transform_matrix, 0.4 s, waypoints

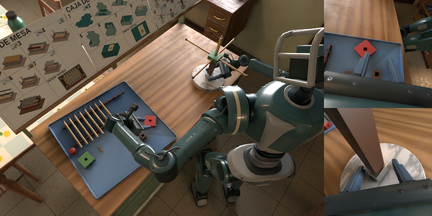R 497 119 860, 3 85 -52, 100 -4 0, 67. L 155 522 934, 33 -63 -70, -88 -47 1, 40. Base. Camera -382 544 1916, 53 -10 -84, -11 -99 4
right matrix: 0.018 0.999 0.031 0.497 0.523 -0.036 0.852 0.119 0.852 0.001 -0.523 0.860; gripper: 0.067
left matrix: 0.340 -0.881 0.328 0.155 -0.616 -0.472 -0.631 0.522 0.711 0.013 -0.703 0.934; gripper: 0.040
base: 0.000 0.000 0.000

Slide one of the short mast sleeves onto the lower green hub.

right matrix: 0.017 0.999 0.028 0.495 0.571 -0.033 0.820 0.115 0.821 0.002 -0.571 0.833
left matrix: 0.387 -0.820 0.422 0.134 -0.546 -0.573 -0.611 0.542 0.743 0.006 -0.669 0.893
base: 0.000 0.000 0.001
